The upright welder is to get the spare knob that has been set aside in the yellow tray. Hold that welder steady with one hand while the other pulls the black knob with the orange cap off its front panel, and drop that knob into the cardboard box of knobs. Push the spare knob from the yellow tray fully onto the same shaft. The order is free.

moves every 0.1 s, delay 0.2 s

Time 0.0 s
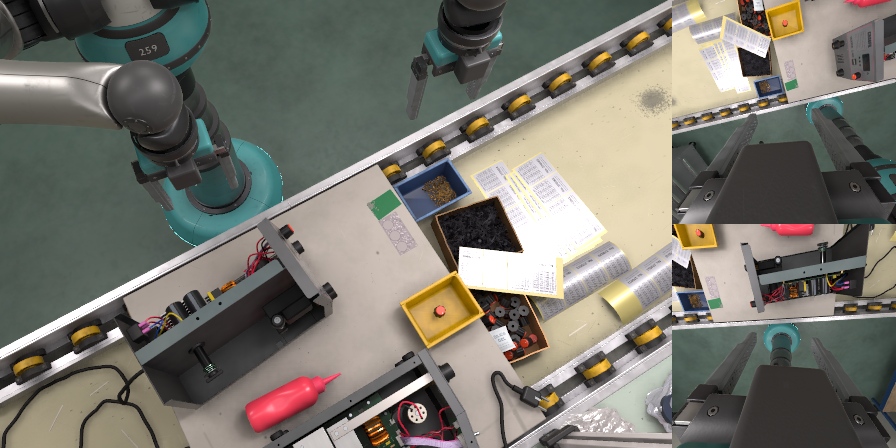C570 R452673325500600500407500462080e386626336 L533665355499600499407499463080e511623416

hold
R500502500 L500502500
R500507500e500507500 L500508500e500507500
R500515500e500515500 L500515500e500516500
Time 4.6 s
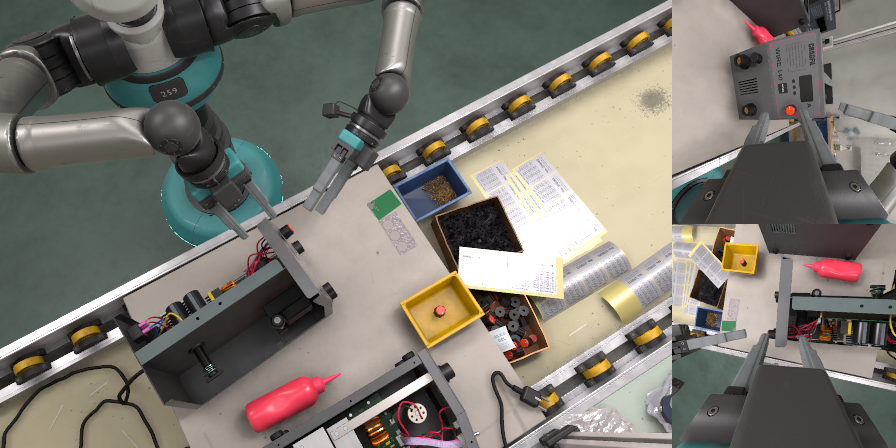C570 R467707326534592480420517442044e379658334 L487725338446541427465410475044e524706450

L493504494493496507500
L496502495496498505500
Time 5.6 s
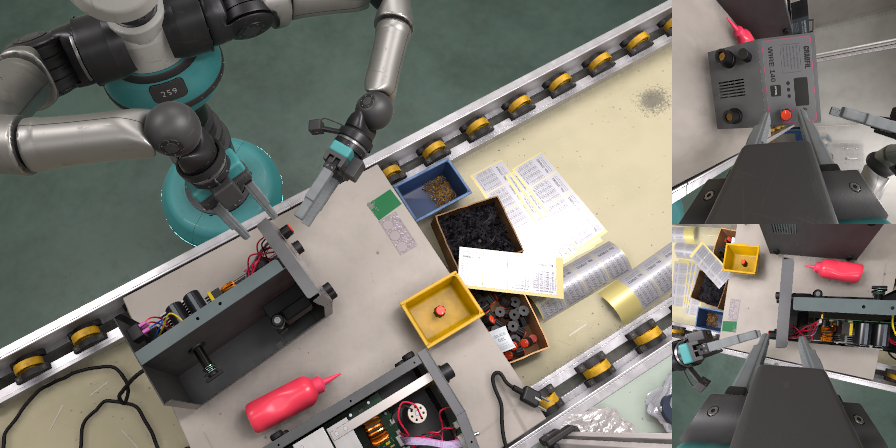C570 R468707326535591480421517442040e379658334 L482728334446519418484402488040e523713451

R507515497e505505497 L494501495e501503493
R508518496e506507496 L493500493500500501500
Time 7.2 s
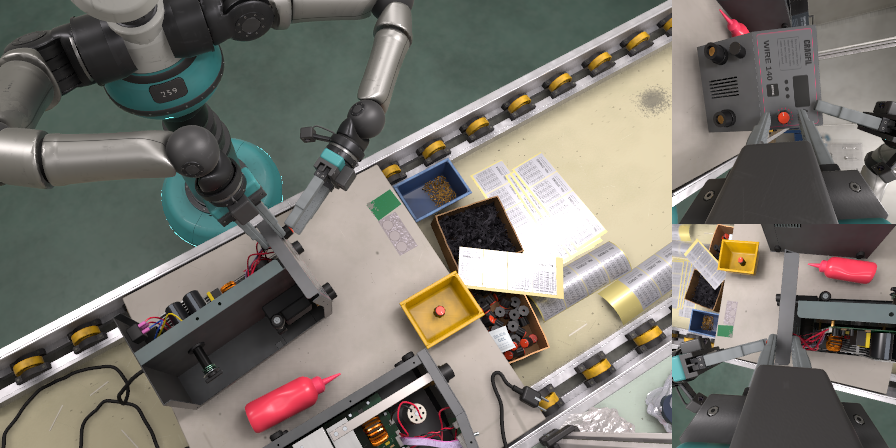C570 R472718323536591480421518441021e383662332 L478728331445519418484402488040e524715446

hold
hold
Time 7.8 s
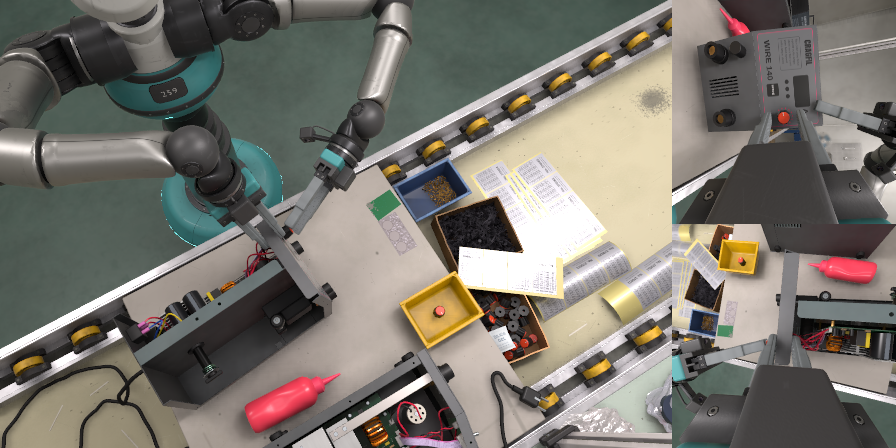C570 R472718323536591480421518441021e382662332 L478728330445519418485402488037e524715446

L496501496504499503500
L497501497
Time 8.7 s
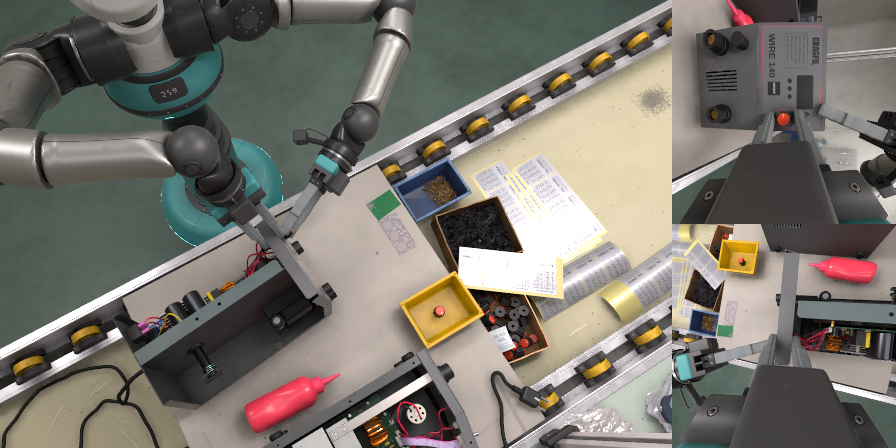C570 R472718323536591480421518441021e382662332 L476729328446521419490402481029e525715443

hold
hold
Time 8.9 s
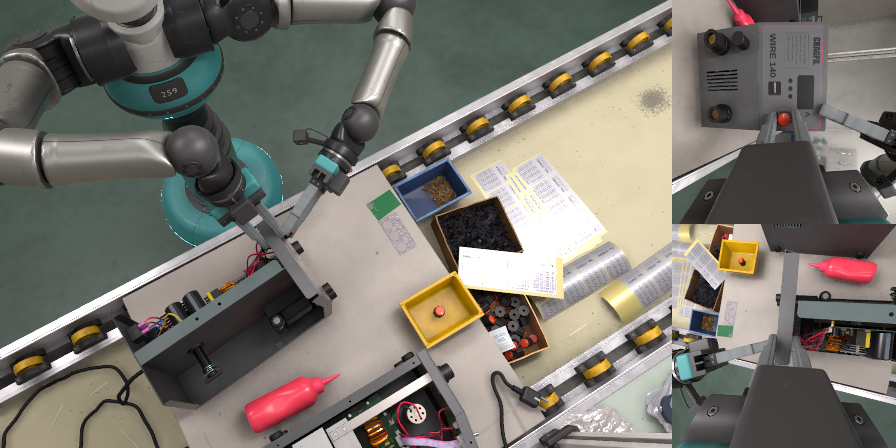C570 R472718323536591480421518441021e382662332 L476729328446522419490402481021e525715443

hold
hold
L500497500
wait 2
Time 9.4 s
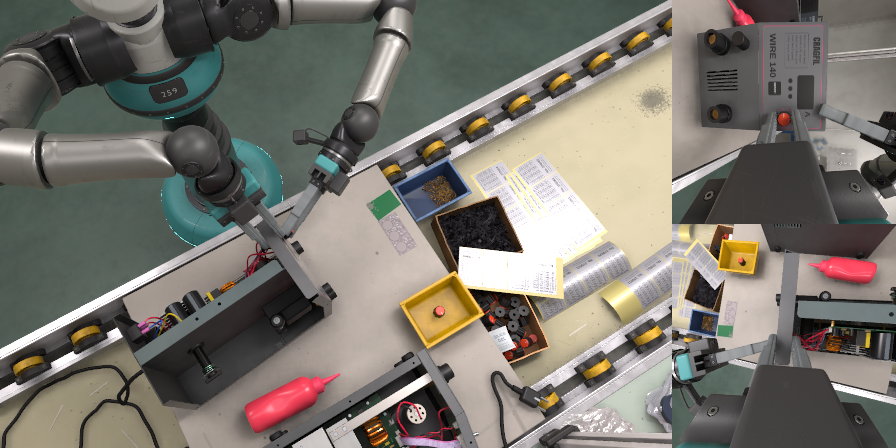C570 R472718323536591480421518441021e382662332 L476729328446522419490402480021e525715443

R499500499 L501497501
R498500498 L502496502
R497500497 L504497503
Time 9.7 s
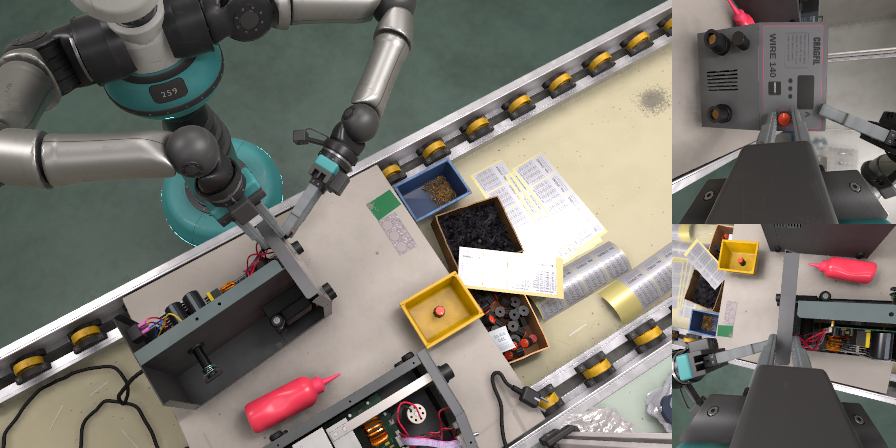C570 R472718323536591480421518441021e382662332 L476729328446522419490402480021e525715443

R496500497 L504497503
L506496504
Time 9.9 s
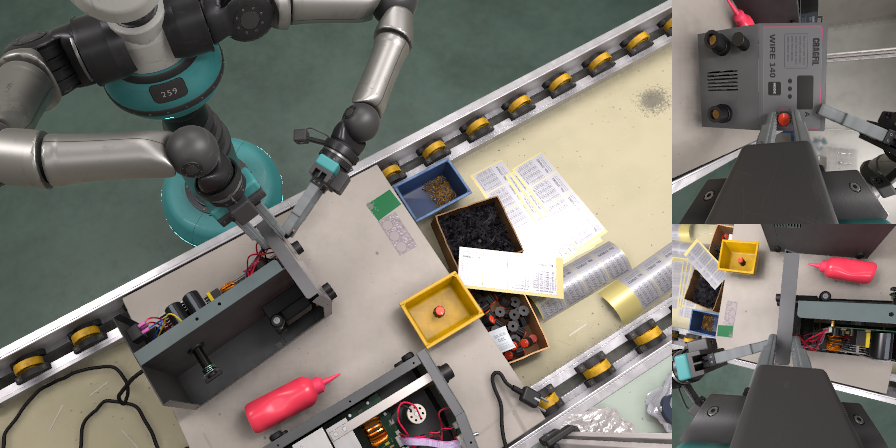C570 R472718323536591480421518441021e382662332 L476729329446522419490402480021e525714443

L508497505
R499500498 L510499507
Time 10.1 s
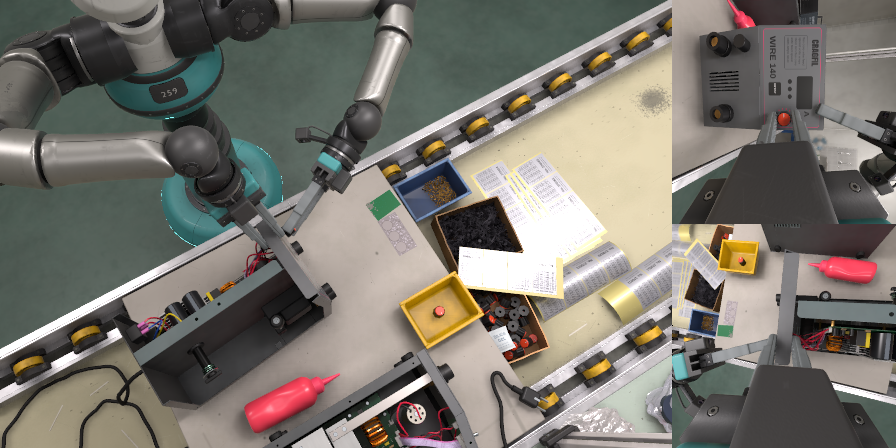C570 R472718323536591480421518441021e382662332 L477729329446522419490402480021e525713444

R501500500 L510500507501500500500
R503500501 L509499507
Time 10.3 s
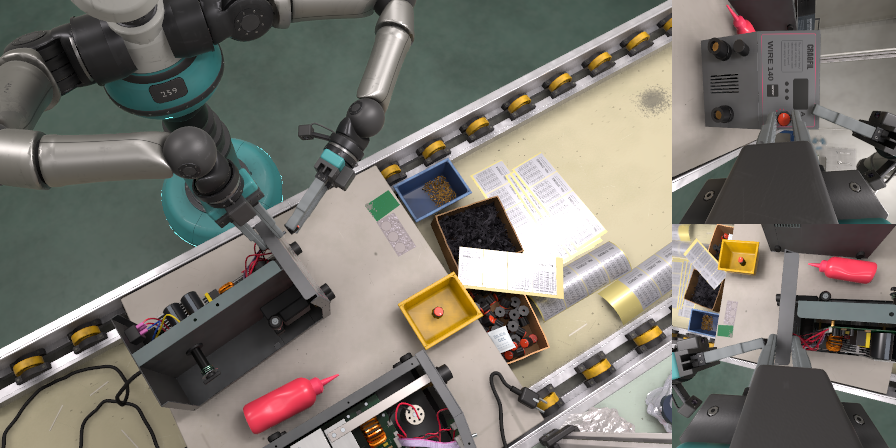C570 R471718323536591480421518441021e382662332 L479727330446521419490402481021e524712445

R504500501 L509499507e498497509
R503500501 L507500505e497506506
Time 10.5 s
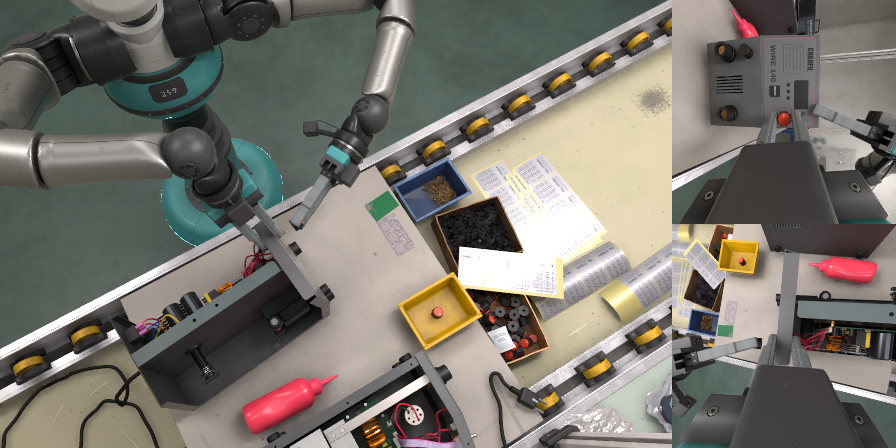C570 R471718323536591480421518441021e382662332 L480727332446521419490402481021e524710447

L505500502
hold
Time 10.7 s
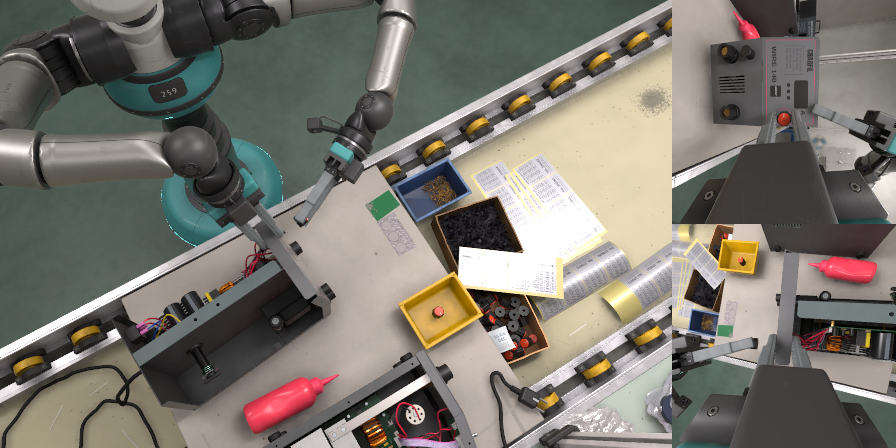C570 R472718323536591480421518441021e382662332 L482727333446522419490402481021e524709449

L501500500
hold
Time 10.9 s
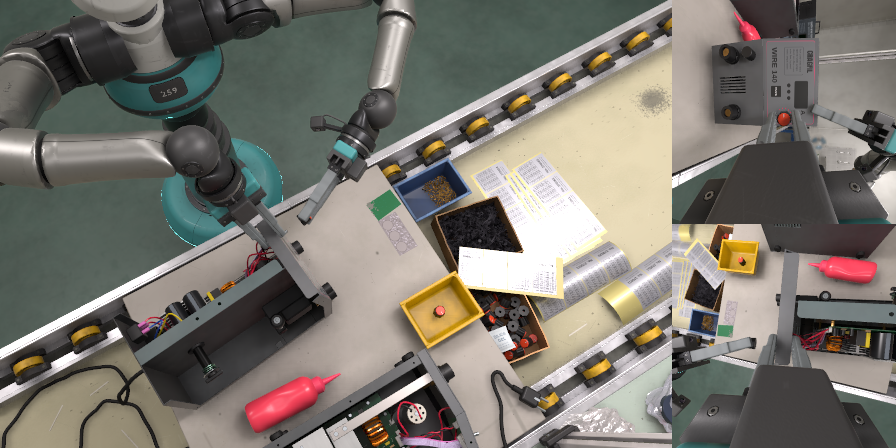C570 R472718323536591480421518441021e382662332 L483727334446521419490402481021e523710450

L500500500
L500500500
L504500498500499498500
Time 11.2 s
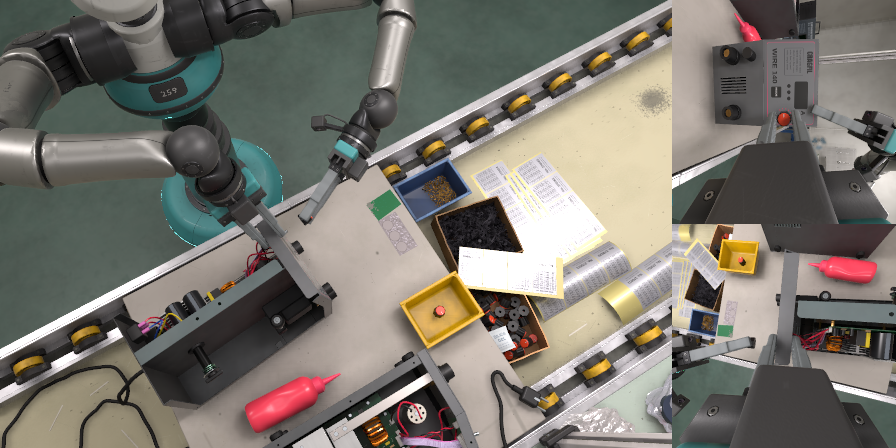C570 R472718323536591480421518441021e383662332 L484727334446521419490402481021e523711450

L509500496501499496500e502495498
L517501493501499492500e502496495
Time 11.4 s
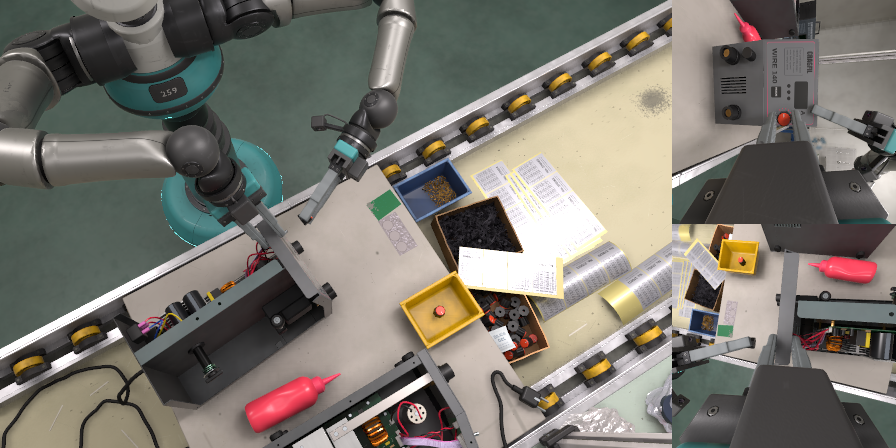C570 R472718323536591480421518441021e383662332 L484727334446521419490402481021e523711450

L525503490501499488500e503495492
L535506488502498485500e503500490
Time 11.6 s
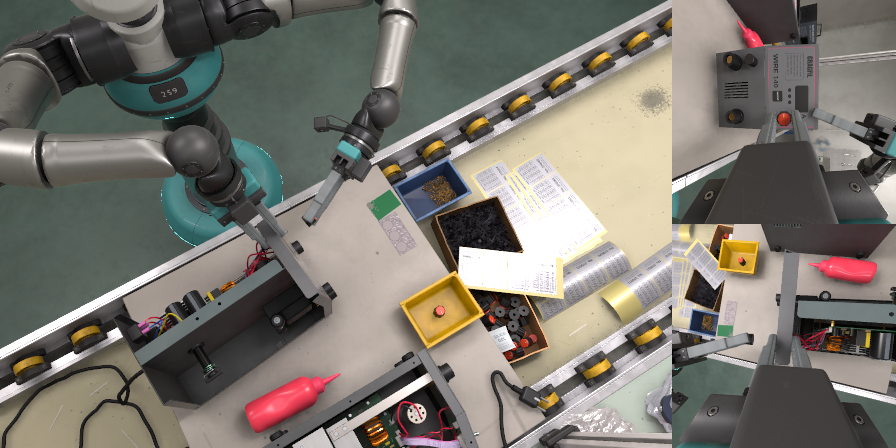C570 R472718323536591480421518441021e383662332 L486727333447524419486403480021e524709449

L541509486503497483500e502510487
L544511486503496482500e501514485
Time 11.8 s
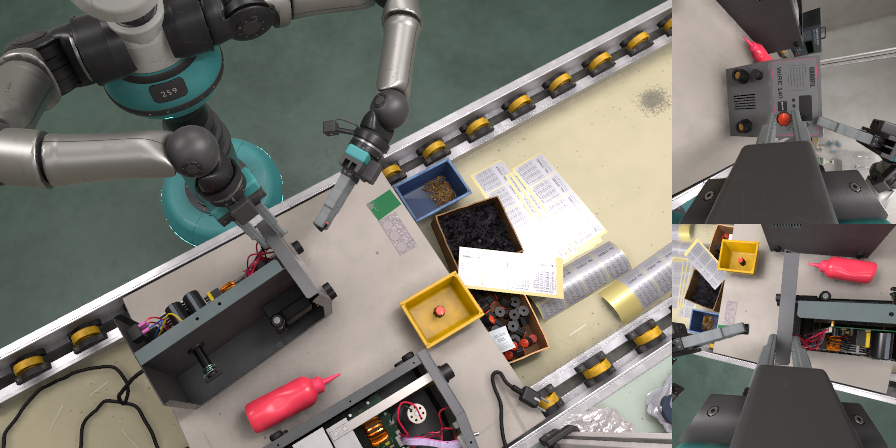C570 R472718323536591480421518441021e383662332 L491727331450528418479404479021e524709448

L545511486502496482500e500515484
L546512487502497482500e500514483
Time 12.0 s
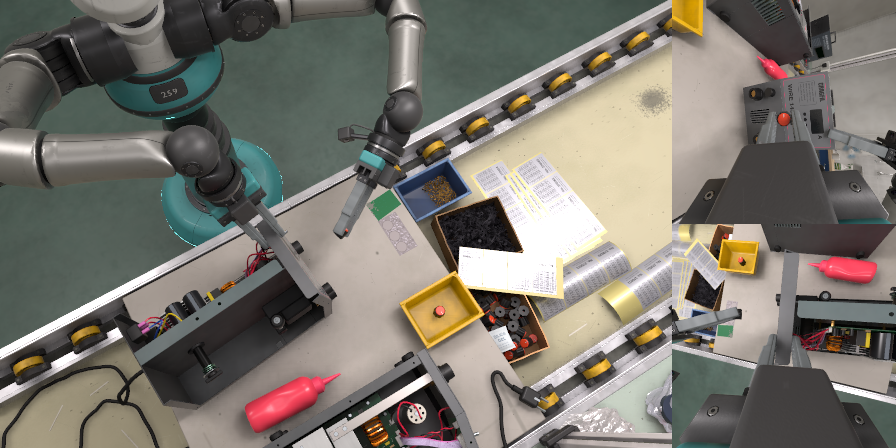C570 R472718323536591480421518441021e382662332 L502730328457538418465409476021e525711445

L546512486502497482500e501510481
L545511486502497482500
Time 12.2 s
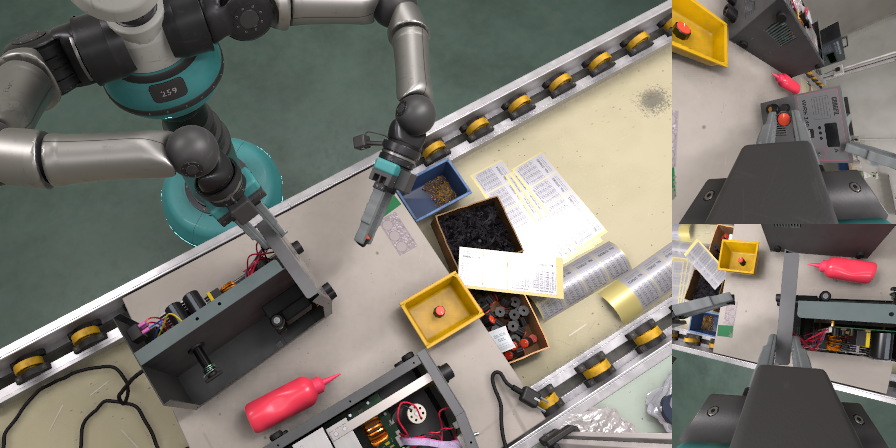C570 R472718323536591480421518441021e382662332 L512732325465545418454415474021e525714442

L546510487503497482500
L546511487503497482500
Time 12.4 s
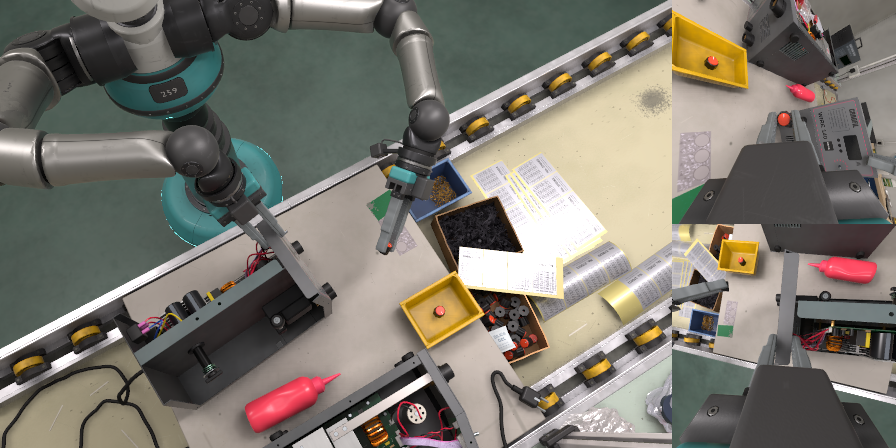C570 R472718323536591480421518441021e382662332 L522735322472550418444422471021e525717438

L545511487502497482500
L545510487502497482500
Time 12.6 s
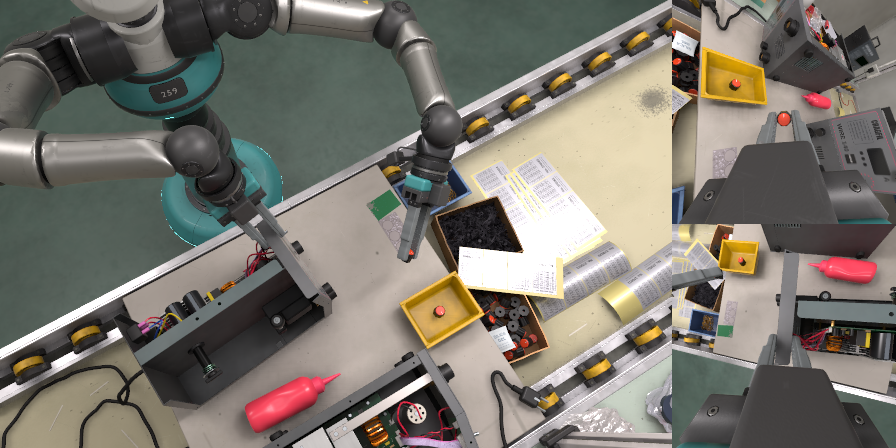C570 R472718323536591480421518441021e382662332 L532737320481555419434431469021e525719433

L546510487502497482500
L546510487502497482500
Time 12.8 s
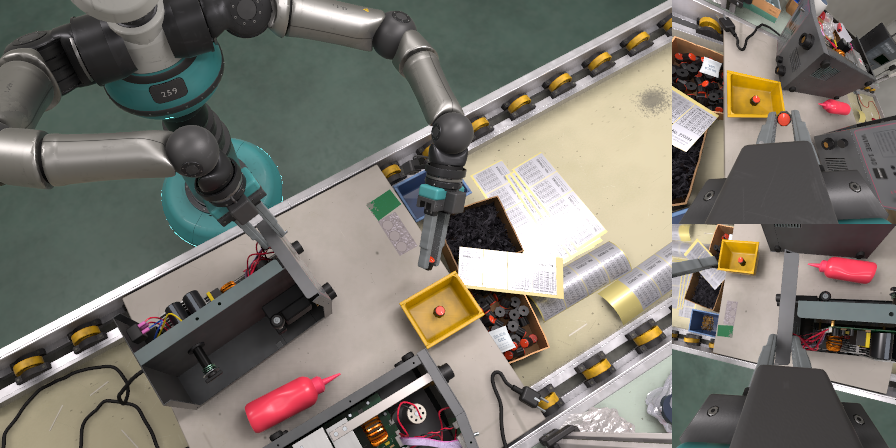C570 R472718323536591480421518441021e382662332 L542739317490558419426441466021e525720428

L545511488502497482500
L542514488502496482500
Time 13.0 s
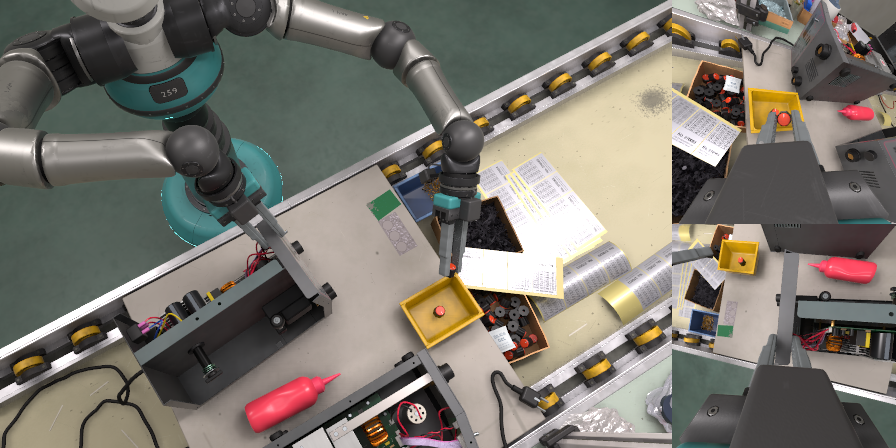C570 R472718323536591480421518441021e382662332 L550741315497560420421449464021e525721423

L538518488502497482500
L533525488502497482500
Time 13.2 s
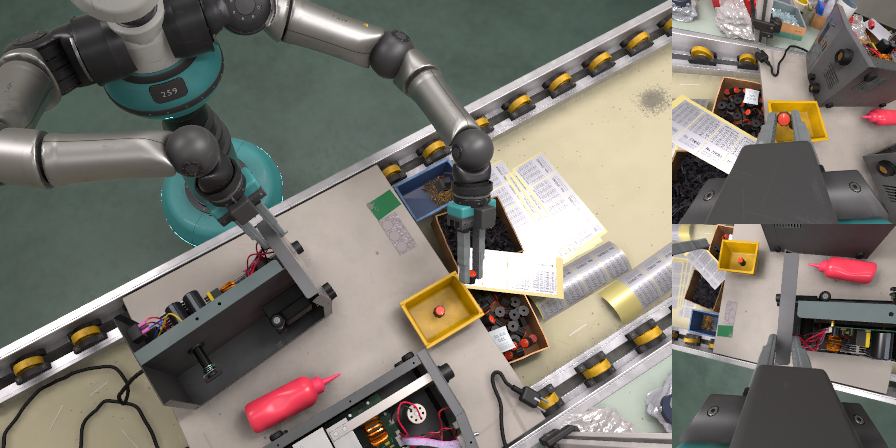C570 R472718323536591479421518441021e382662332 L562744312509562422415464461021e524721418

L528532489501497482500
L522536490501497484500
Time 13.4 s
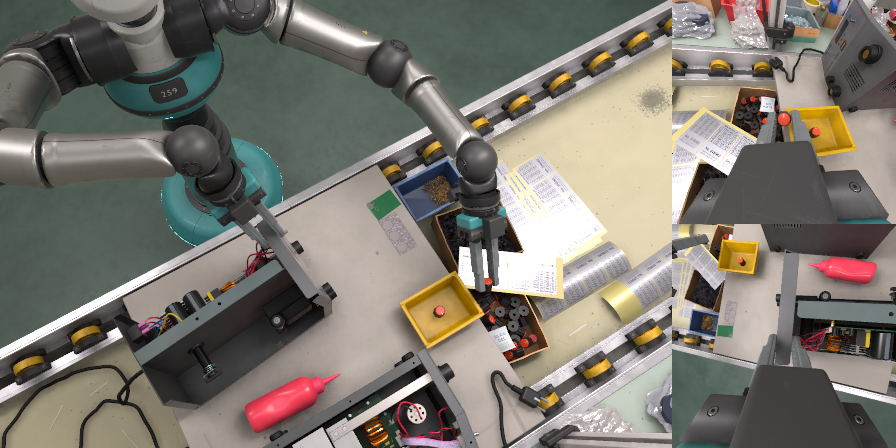C570 R472718323536591479421518441021e382662332 L570749309519561423412476459021e523722413

L518538491501498486500
L513535492501498490500
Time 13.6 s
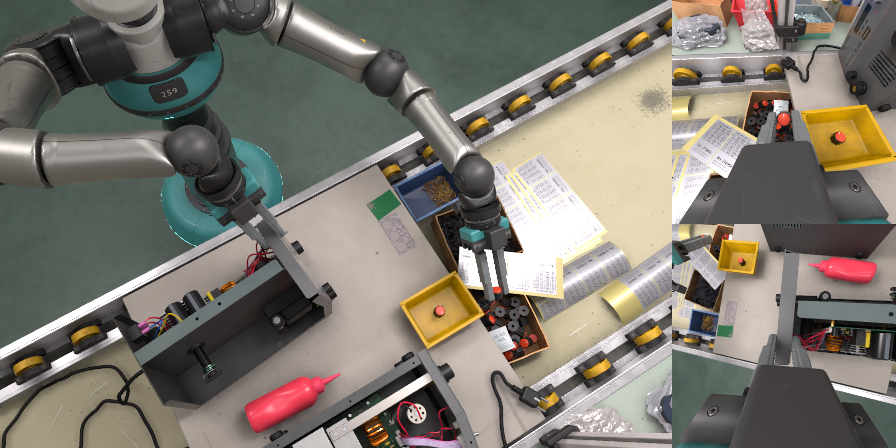C570 R472718323536591479421518441021e382662332 L575756307529559425411488457021e521724409

L508530494500499494500
L504521496
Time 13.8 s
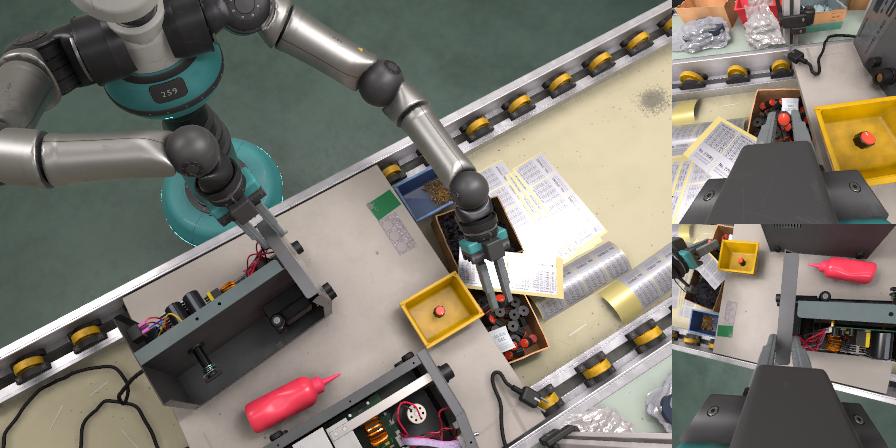C570 R472718323536591479421518441021e382662332 L579764305535557426410497456021e519727405

L502513498
L501505499
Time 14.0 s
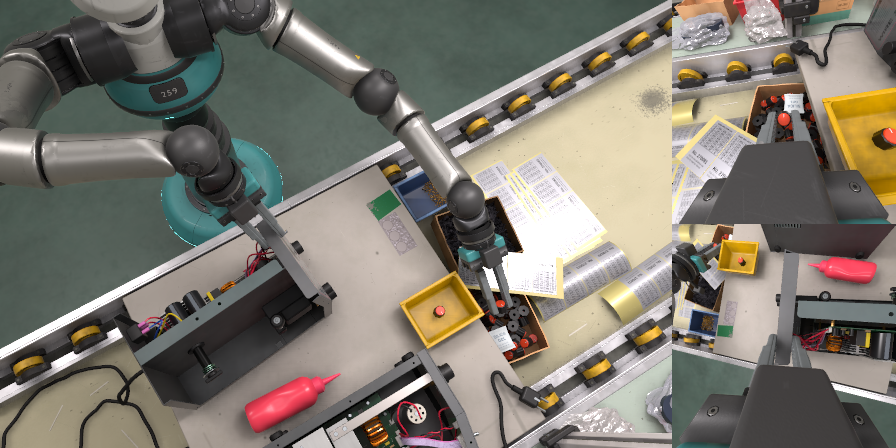C570 R472718323536591479421518441021e382662332 L580769304537556426411500455021e517729402

hold
L500500500
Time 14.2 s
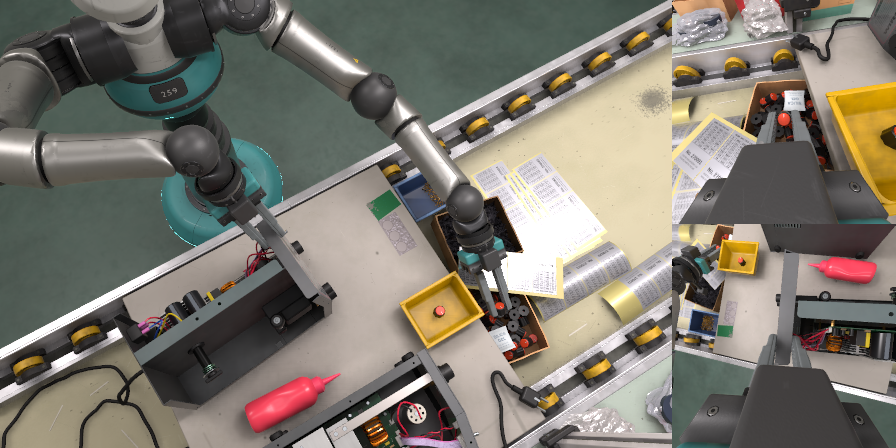C570 R472718323536591479421518441021e382662332 L581772304537556426411500455021e515730400

hold
hold
hold
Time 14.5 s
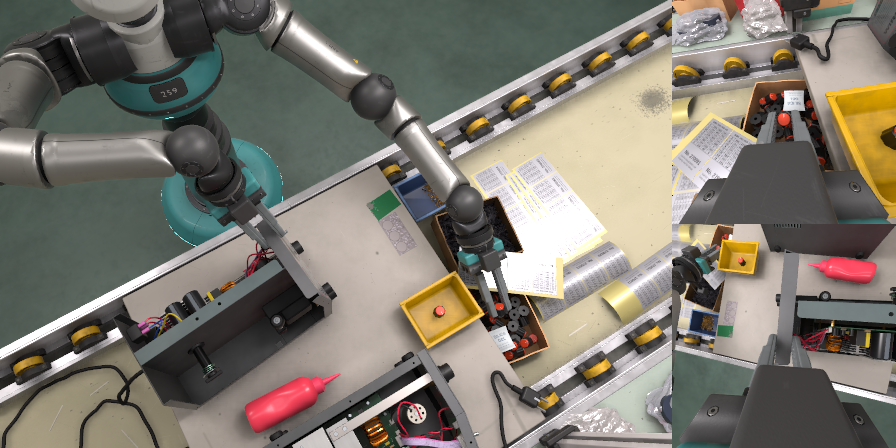C570 R472718323536591479421518441021e382662332 L581772304537556426411500455021e515730399

L501501500
hold
hold
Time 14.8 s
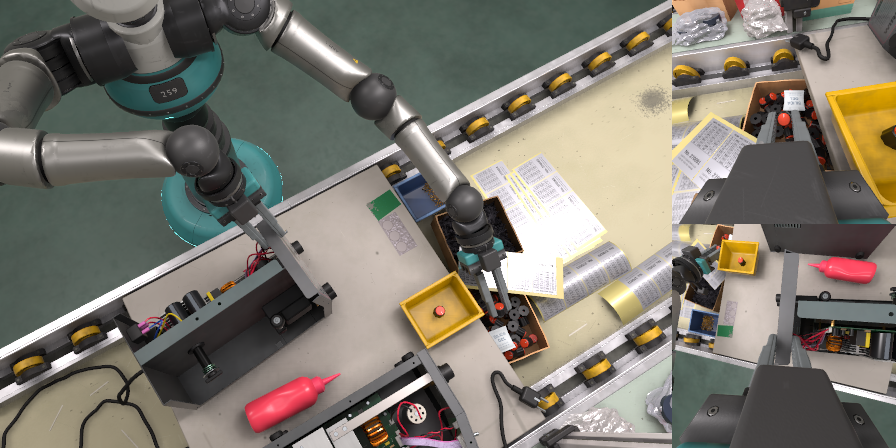C570 R472718323536591479421518441021e382662332 L581772304537556426411500455021e515730400

hold
L500501499500500500513
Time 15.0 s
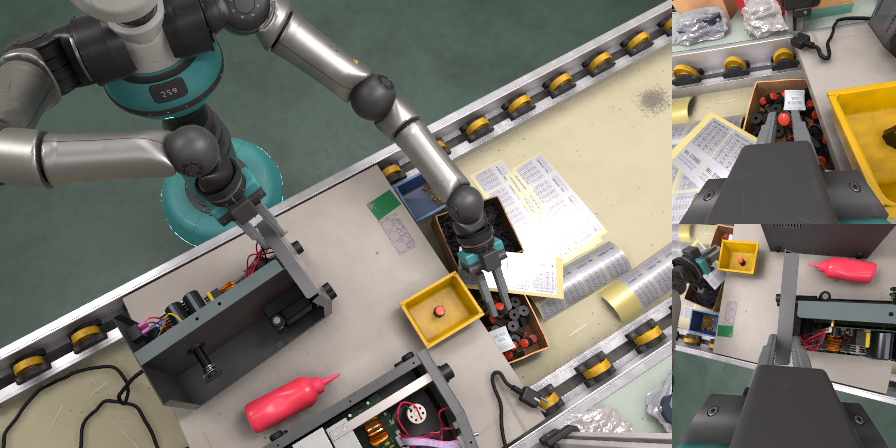C570 R472718323536591479421518441021e382662332 L581772304537556426411500455021e515730399

hold
L500500500
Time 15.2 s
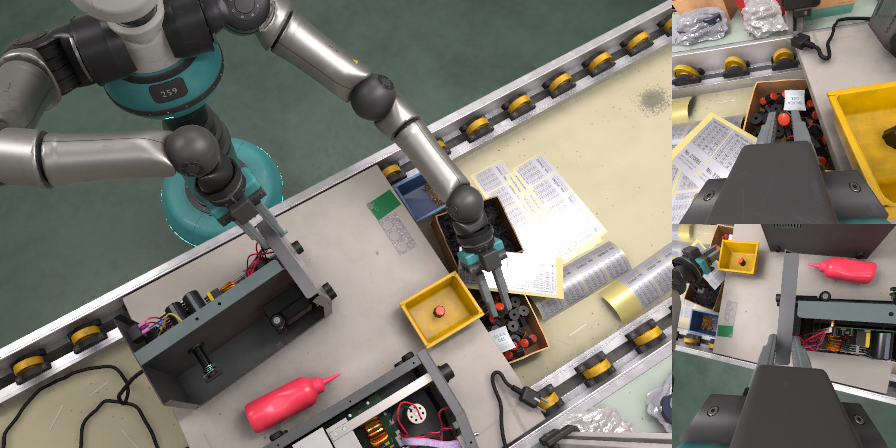C570 R472718323536591479421518441021e382662332 L581772304537556426411500455021e515730399

hold
L500497500501500501506
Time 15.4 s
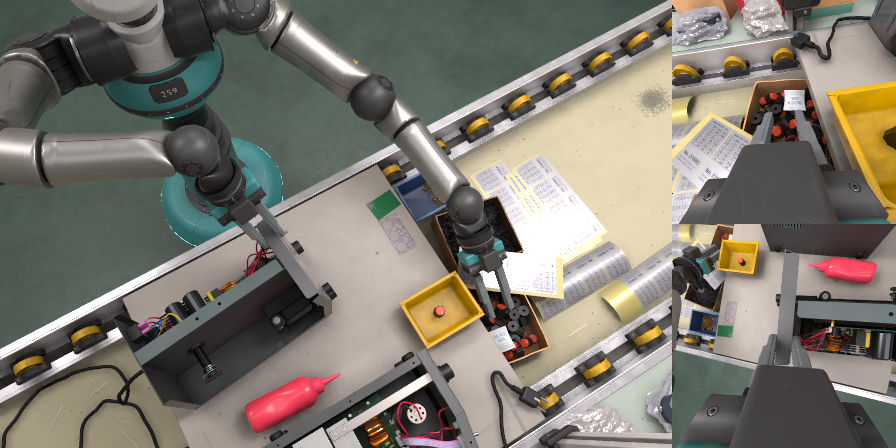C570 R472718323536591479421518441021e382662332 L581773304538556426411500455034e515730399

L499492500503500501500
L499482500506499502500
